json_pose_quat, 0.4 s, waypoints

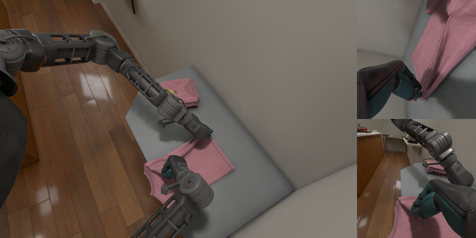R 447 38 68, -43 3 -90, 7 100 0, 0, tips 13 41 125, 21 45 124, 4 51 126, -13 47 122. L 621 210 36, 48 34 -81, -58 81 0, 0, tips 15 -37 126, 22 -50 126, 4 -48 125, -13 -47 121. Base. Camera 464 -200 816, 6 53 -85, 100 -7 2
{"right": {"position": [0.447, 0.038, 0.068], "rotation": [0.220, -0.032, -0.975, -0.006], "gripper": 0.000, "thumb": [0.013, 0.041, 0.125], "index": [0.021, 0.045, 0.124], "middle": [0.004, 0.051, 0.126], "ring": [-0.013, 0.047, 0.122]}, "left": {"position": [0.621, 0.210, 0.036], "rotation": [0.293, -0.292, 0.906, 0.094], "gripper": 0.000, "thumb": [0.015, -0.037, 0.126], "index": [0.022, -0.050, 0.126], "middle": [0.004, -0.048, 0.125], "ring": [-0.013, -0.047, 0.121]}, "base": [0.000, 0.000, 0.000]}

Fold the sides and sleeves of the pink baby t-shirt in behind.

{"right": {"position": [0.452, 0.026, 0.044], "rotation": [0.237, -0.043, -0.971, -0.009], "thumb": [0.019, 0.074, 0.108], "index": [0.019, 0.031, 0.116], "middle": [0.005, 0.040, 0.121], "ring": [-0.013, 0.048, 0.121]}, "left": {"position": [0.622, 0.207, 0.031], "rotation": [0.313, -0.289, 0.899, 0.103], "thumb": [0.019, -0.073, 0.109], "index": [0.019, -0.030, 0.117], "middle": [0.005, -0.040, 0.120]}}
